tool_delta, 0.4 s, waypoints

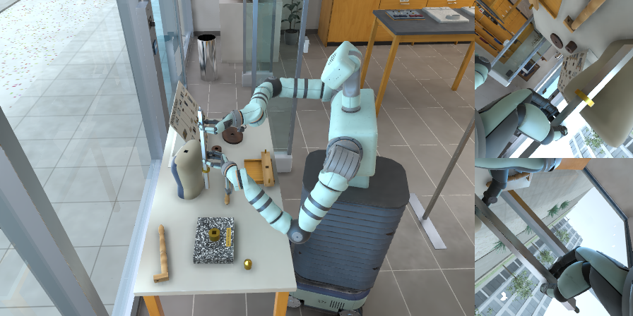R -140 729 1072, -96 0 29, -29 0 -96, 11, tips 13 25 104, 18 48 105, 4 49 105. L -137 897 1078, -96 1 29, -29 -1 -96, 11, tips 13 -24 104, 18 -47 105, 3 -48 105. Base. Camera 1142, -1 64 77, 100 1 0

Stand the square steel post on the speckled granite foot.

R500502499500500500489t503516495i499489496m500494497 L499502499500500500489t499485495i499511496m500504498 B489530589
